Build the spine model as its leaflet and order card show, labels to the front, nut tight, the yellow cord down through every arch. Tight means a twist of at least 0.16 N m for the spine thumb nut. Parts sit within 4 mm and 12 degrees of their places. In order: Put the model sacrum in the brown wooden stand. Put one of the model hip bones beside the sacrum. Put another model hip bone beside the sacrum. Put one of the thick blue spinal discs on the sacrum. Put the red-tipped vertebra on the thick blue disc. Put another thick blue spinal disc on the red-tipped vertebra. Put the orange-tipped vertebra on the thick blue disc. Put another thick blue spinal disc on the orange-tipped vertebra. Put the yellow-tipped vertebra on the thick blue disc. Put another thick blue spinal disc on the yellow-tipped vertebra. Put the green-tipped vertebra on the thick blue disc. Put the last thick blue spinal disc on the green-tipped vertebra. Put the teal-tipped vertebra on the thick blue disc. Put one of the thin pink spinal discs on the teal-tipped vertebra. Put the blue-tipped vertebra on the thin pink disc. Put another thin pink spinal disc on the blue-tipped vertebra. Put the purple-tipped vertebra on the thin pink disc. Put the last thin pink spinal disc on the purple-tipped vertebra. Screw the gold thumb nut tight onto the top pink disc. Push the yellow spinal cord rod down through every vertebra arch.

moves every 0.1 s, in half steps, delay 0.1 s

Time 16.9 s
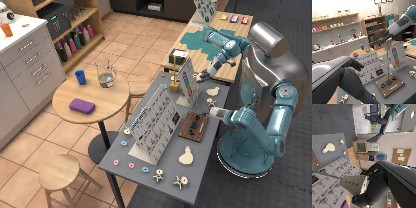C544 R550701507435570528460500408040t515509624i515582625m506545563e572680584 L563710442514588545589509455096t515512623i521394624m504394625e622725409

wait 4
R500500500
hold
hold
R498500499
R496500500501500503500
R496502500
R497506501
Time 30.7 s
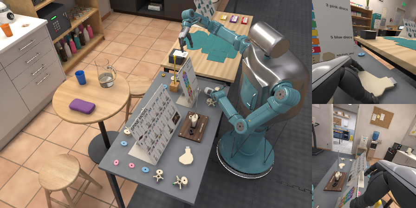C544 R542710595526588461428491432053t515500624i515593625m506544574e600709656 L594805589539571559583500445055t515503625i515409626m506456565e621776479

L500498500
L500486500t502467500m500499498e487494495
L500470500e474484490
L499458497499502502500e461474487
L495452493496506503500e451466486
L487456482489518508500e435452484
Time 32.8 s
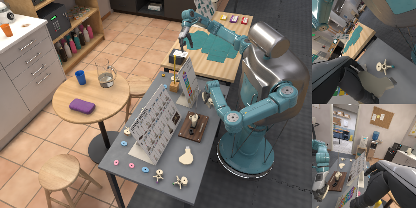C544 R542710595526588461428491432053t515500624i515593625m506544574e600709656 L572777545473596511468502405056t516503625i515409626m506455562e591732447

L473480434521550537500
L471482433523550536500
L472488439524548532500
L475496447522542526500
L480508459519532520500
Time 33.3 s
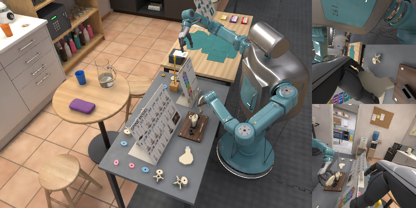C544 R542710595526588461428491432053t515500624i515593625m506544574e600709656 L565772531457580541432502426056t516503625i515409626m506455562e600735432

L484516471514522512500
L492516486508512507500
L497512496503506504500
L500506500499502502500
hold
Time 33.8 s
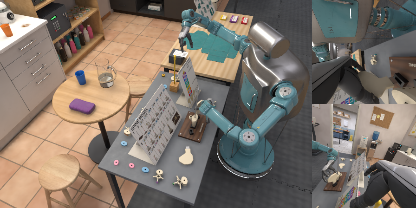C544 R542710595526588461428491432053t515500624i515593625m506544574e600709656 L562775525459570558420501441056t516503625i515409626m506455562e604741430

hold
hold
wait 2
L500500500497500501500
L500502500495500504500
L500506500495500504500
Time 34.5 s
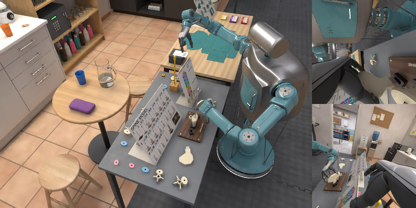C544 R542710595526588461428491432053t515500624i515593625m506544574e600709656 L562775525458571557420501440056t516503625i515409626m506455562e604741430

L500510500
L500510500
L500510500
L500510500
L500510500
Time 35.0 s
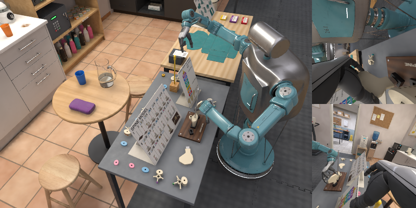C544 R542710595526588461428491432053t515500624i515593625m506544574e600709656 L562777525457571555420498440056t516503625i515409626m506455562e604741430

L501510498
L501512498
L500512500
L500510500
L500510500
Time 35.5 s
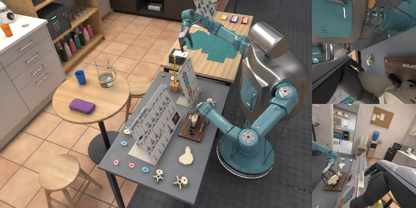C544 R542710595526588461428491432053t515500624i515593625m506544574e600709656 L562780525457571555420498440056t516503625i515409626m506455562e605743431

L500510500
L500508500
hold
L500500500
hold
hold
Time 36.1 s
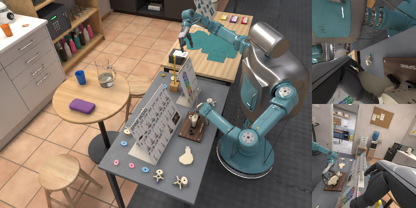C544 R542710595526588461428491432053t515500624i515593625m506544574e600709656 L562781525457571555420498440056t515503625i515409626m506455562e605743431

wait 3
L498498499t501477501i501523499
Lt500493501i500507501
Lt500501500i500499500
Lt499501500i500499500
Lt499502500i500499500
Lt499502500i500498500
Lt500506499i500492500m500501502
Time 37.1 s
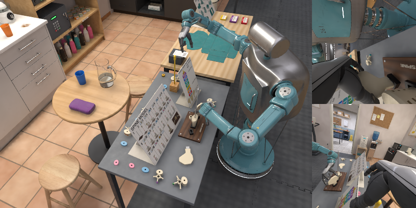C544 R542710595526588461428491432053t515500624i515593625m506544574e600709656 L562781525457571555420498440060t515506625i515406625m506455562e605743431

Li500490499m500501507
Lt500504499m500502507
Lm500501507
L502496497m500500505
L508488491m500499504
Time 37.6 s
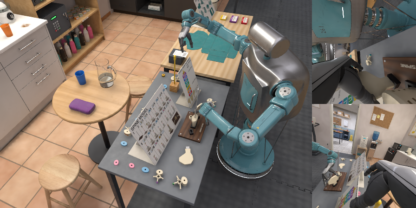C544 R542710595526588461428491432053t515500624i515593625m506544574e600709656 L562781525457571555420498440070t515512623i515397625m506457570e605743431

L515474481
L526462471t500499500
L537462459497504498500t500501500i500497499m500500501
L548474451491510492500t500501500
L552490451488516489500
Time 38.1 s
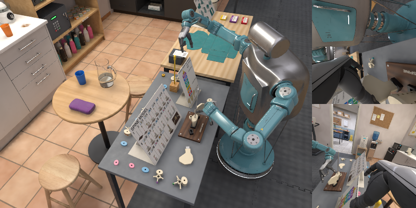C544 R542710595526588461428491432053t515500624i515593625m506544574e600709656 L569773517458573555419497442071t515512623i515396624m506456574e610738422

L551502458488518489500
L541508468489514491500
L528510479491510495500
L516506488495506497500
hold
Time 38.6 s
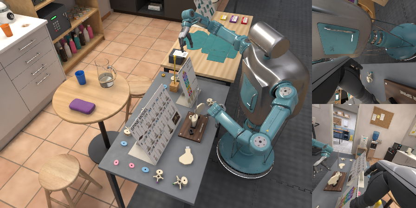C544 R542710595526588461428491432053t515500624i515593625m506544574e600709656 L579774508470580552413498451072t515513623i515395624m506456574e613737419

hold
hold
B501502499
B505507497
B511515493
B517522489
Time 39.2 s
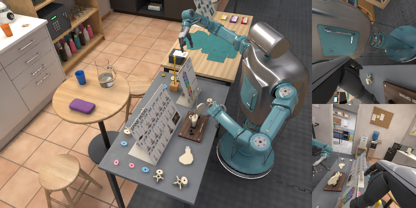C544 R542710595526588461427491432053t515500624i515593625m506544574e600709655 L580774507471581551412498453072t515512623i515395624m506456574e612736417

B522529485
B527536482
B531541479
L499502497 B535545477
Le498492499 B537549475
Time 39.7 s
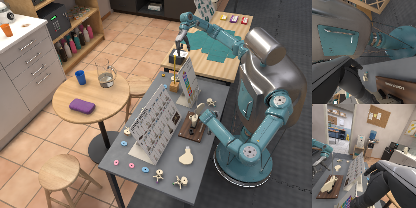C544 R535710584523588459423491436053t515500624i515593625m506544574e597709641 L567774494474581553409498458072t515512623i515395624m506456574e594736402

B539552474
B540553474
B541553473
B540552473
B538550474
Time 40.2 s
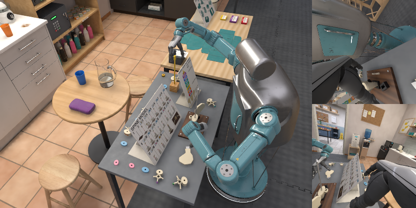C544 R522710566519588457417491444053t515500624i515593625m506544574e589709617 L545775473480581555405498468072t515512623i515395624m506456574e563735380

B536547476
B533543478
B529538481
B525533484
B520527487
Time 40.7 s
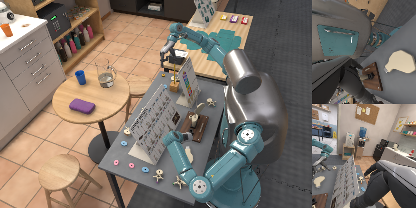C544 R508710552515588456413491452053t515500624i515593625m506544574e581709596 L524775458485581557403499476072t515512623i515395624m506456574e533735363

B515520490
B509512494
hold
hold
hold
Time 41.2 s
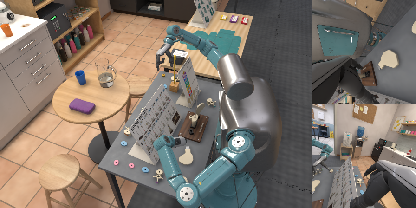C544 R503710547514588455411491455053t515500624i515593625m506544574e577709589 L516775452487581558402499479072t515512623i515395624m506456574e522735357

hold
hold
hold
hold
L507508492498504499500
L517518482494508499500
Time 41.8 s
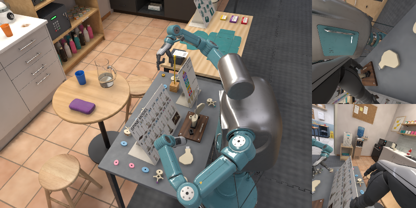C544 R504710547514588455411491455053t515500624i515593625m506544574e577709589 L516775452487581557402498480072t515512623i515395624m506456574e522736357

L532532467488514498500
L544544454481518496500
L550552448480520495500
L547552453481520496500
L534552471487516499500
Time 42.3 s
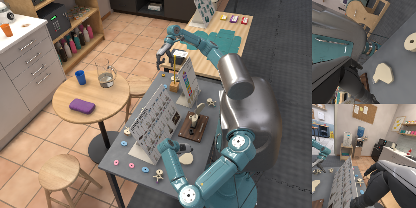C544 R504710547514588455411491455053t515500624i515593625m506544574e577709589 L525784443496587549400499492072t515512623i515395624m506456574e524737354

L522548489491510500500
L511536501
L503522506498502499500
L500510504
L501504503
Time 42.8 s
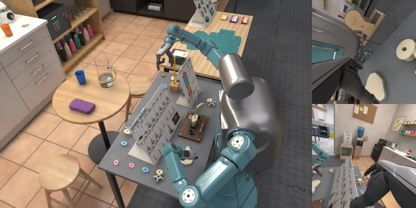C544 R504710547514588455411491455053t515500624i515593625m506544574e577709589 L531795439500591543400500501072t515512623i515395624m506456574e525741356

L501502503
hold
hold
hold
L502514505500498500500e497500505
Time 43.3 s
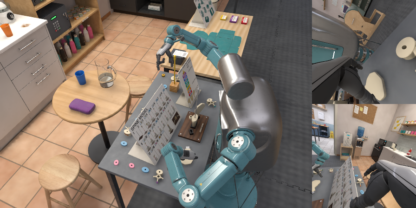C544 R504710547514588455411491455053t515500624i515593625m506544574e577709589 L531796440501591542400500501072t515512623i515395624m506456574e525741356

L502528513500494500500
L502538517
L501540519
L499532513499498502500
L501518507
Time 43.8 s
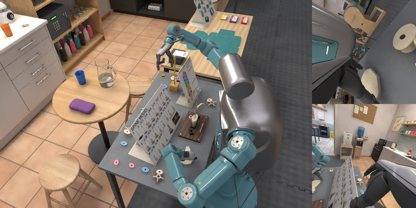C544 R504710547514588455411491455053t515500624i515593625m506544574e577709589 L531804443499591542400500498072t515512623i515395624m506456574e525745360

L501506503500500500500
hold
hold
Lt500495501i500503501
Lt500490502i500508502
Lt500487501i500511501
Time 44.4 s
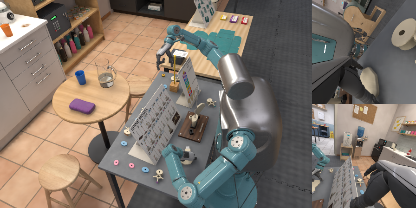C544 R504710547514588455411491455053t515500624i515593625m506544574e577709589 L531805444499591542400500498071t515512623i515395624m506456574e525746361

Lt500488501i500512501
Lt500503500i501500500
Lt501494502i501510502m500500499
Lt500481502i501523502m500500497
Lt501468502i501532500
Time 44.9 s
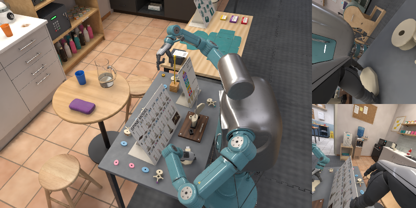C544 R504710547514588455411491455053t515500624i515593625m506544574e577709589 L531805444499591542400500498059t515504625i516405626m506456574e525746361

Lm500500497
Lt502468501i502530499m500500497
Lm500500497
Lm500500497
Lm500500497
hold
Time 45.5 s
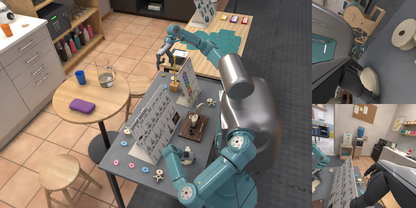C544 R504710547514588455411491455053t515500624i515593625m506544574e577709589 L531805444499591542400500498055t515502626i516407626m506456567e525746361

Lm500500497
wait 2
L500488500m500499498
L500474500
L499460502498498499500
L502452505496496500500
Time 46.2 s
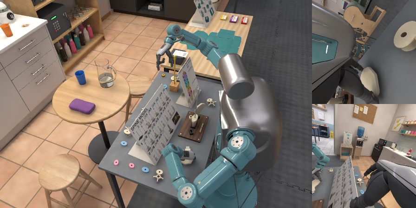C544 R504710547514588455411491455053t515500624i515593625m506544574e577709589 L531802444499591542400500498056t515502626i516407626m506455563e525745360

L505454516487486499500
L508462527478476499500
L509468537468466496500
L510470544461458492500e461480558
L509472549459454486500e462480568
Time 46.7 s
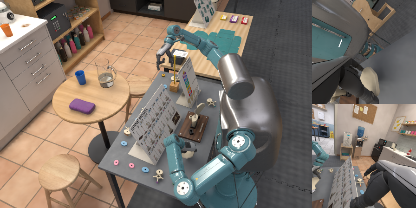C544 R504710547514588455411491455053t515500624i515593625m506544574e577709589 L532792449494596526402499481056t515502626i516407626m506455563e519741365

L509474549460454485500e468484569
L509476549461454480500e475488566
L509478546463452477500
L506478547466452474500
L504478546467454473500
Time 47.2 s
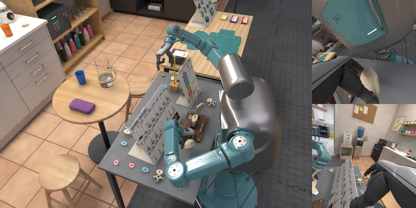C544 R504710547514588455411491455053t515500624i515593625m506544574e577709589 L535785460507599489418499442056t515502626i516407626m506455563e511737383

L505478544469454469500
L505478544473454467500
L503480543477454464500
L503480540479454463500e503508515
L504480539482454462500e504510505
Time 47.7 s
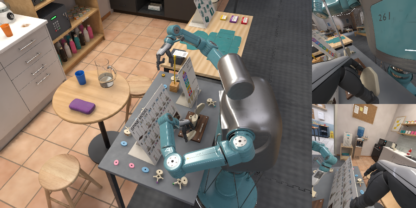C544 R504710547514588455411491455053t515500624i515593625m506544574e577709589 L538779471544586474449499414056t515502626i516407626m506455563e510738394

L504482539486454460500
L506484538489452457500
L506486535491454458500
L506490531495458463500
L504498525498464467500
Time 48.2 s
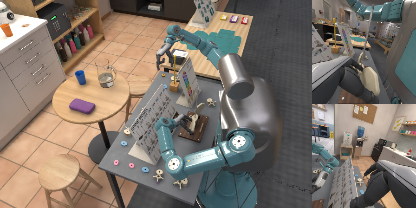C544 R504710547514588455411491455053t515500624i515593625m506544574e577709589 L540773482580560490489498401056t515502626i516407626m506455563e513743393

L504510521500472475500
L504518514503482483500
L503516506502490492500
L501510503
Lt503470501i501531499
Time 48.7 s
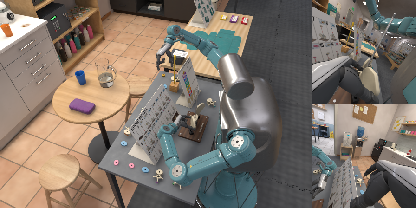C544 R504710547514588455411491455053t515500624i515593625m506544574e577709589 L542775488590542509511498401056t515502626i516407626m506455563e518751390

L500502500500500500500
hold
hold
hold
Lt500469501
hold
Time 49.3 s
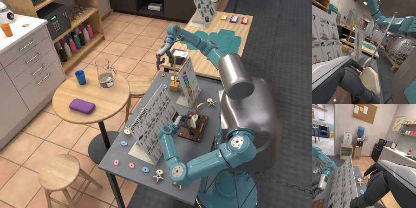C544 R504710547514588455411491455053t515500624i515593625m506544574e577709589 L542776488590542510512498401056t517502626i515407626m506455563e518751390

hold
L500502500
L498506499
L499510497502500501500
L500510500e500500500
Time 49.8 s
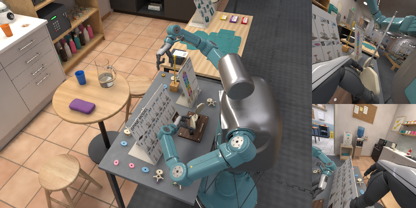C544 R504710547514588455411491455053t515500624i515593625m506544574e577709589 L541777488590542510512498401056t516502626i515407626m506455563e518752390

L500510500
L500510500
L500512500
L500512500
L500510500
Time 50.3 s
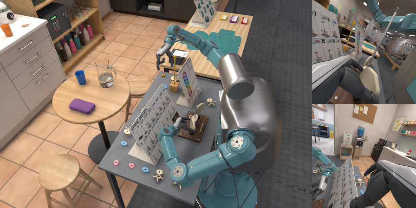C544 R504710547514588455411491455053t515500624i515593625m506544574e577709589 L541780488590542510512499401056t516502626i515407626m506455563e518753390

L500510500
L500510500
L500510500
L500512500
L500512500t500469501
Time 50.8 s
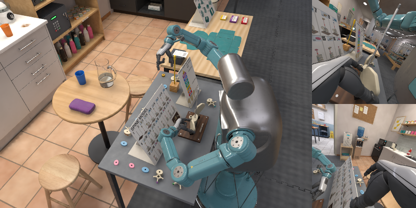C544 R504710547514588455411491455053t515500624i515593625m506544574e577709589 L541782488590542510512499401056t516502626i516407626m506455563e519754390

L500498500
Lt497469500
hold
hold
hold
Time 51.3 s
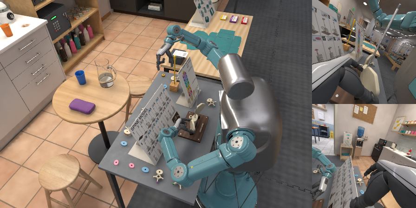C544 R504710547514588455411491455053t515500624i515593625m506544574e577709589 L541782488590542510512499401056t515502626i516407626m506455563e519754390

hold
L500500500t500482502i500519501
L500498500t500497500i500503500
Lt500501500i500499500
Lt500501500i500499500
Lt500501500i500499501
Lt500501500i500498501
Lt501504499i501494499m500501503
Lt501506498i500493498m500501507
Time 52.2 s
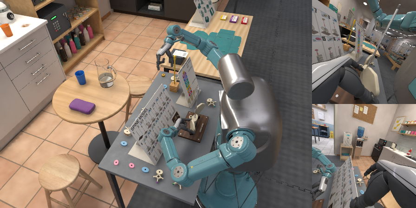C544 R504710547514588455411491455053t515500624i515593625m506544574e577709589 L541782488590542510512499401062t514505625i515403626m506455563e519754390

Lm500502507
Lt500503499m500500506
Li500498500m500500505
hold
hold
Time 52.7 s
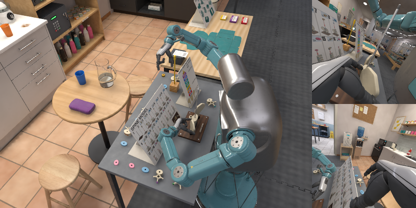C544 R504710547514588455411491455053t515500624i515593625m506544574e577709589 L541782488590542510512499401070t515511623i515396624m506457573e519754390

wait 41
Rt500499500i500502500
Rt500495500i500506500
Rt500491499i500509499
Rt500490499i500509499
Rt500492499
hold
hold
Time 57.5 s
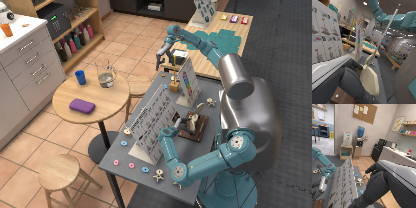C544 R504710547514588455411491455071t515488623i515604624m506544574e577709589 L541782488590542510512499401069t515511623i515397625m506457574e519754390

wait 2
R500502500t500510501i500494501 L489494499
R499504502500502500500t500515502i500489501 L474488497
R498508503t500515499i500489500 L458480493
R498510503500504500500t500511494i500493498 L451472486499500502500
R497514505500504500500t500511486i500492490 L448460466499494506500
